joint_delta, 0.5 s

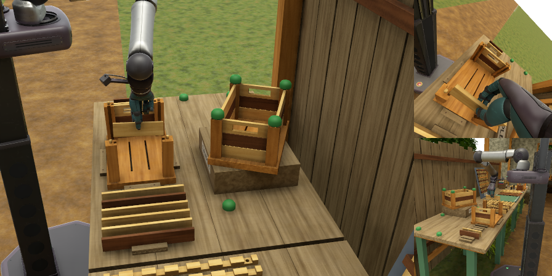R joints 17 90 -64 95 -91 -90 -7, 280 -321 224, -5 -19 -98, 25 95 -19, 5, tips 16 35 124, 24 56 125, 7 55 125, -10 43 56, -22 42 50. Torso joints 990. Base. Camera -93 -1647 977, 36 78 -51, 91 -42 1

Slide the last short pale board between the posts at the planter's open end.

R503519515485508513485495t500518494i498493497m498488493r500499500l500500500 B500500500
